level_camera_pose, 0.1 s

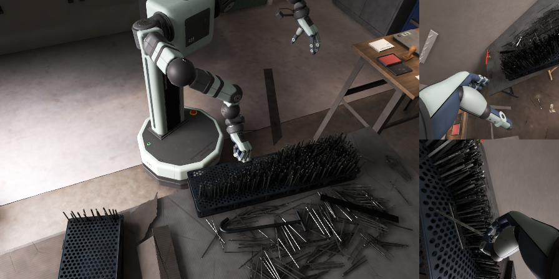R 157 1021 761, -17 92 -36, 67 -16 -73, 0, tips 15 31 91, 16 44 92, 5 37 56, -8 35 50. L 403 752 1139, 0 100 0, -73 0 68, 81, tips 13 10 103, 18 -89 104, 3 -89 105, -11 -90 102. Base. Camera 1161, 3 76 65, 100 -4 0
R539755440483592464567484427000t500500500i500500500m500500500r500500500 L601688535500600500427500568081t500500500i500500500m500500500r500500500 B500500500

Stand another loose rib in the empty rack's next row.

R542752441477585453574484435000t500503499i500497498
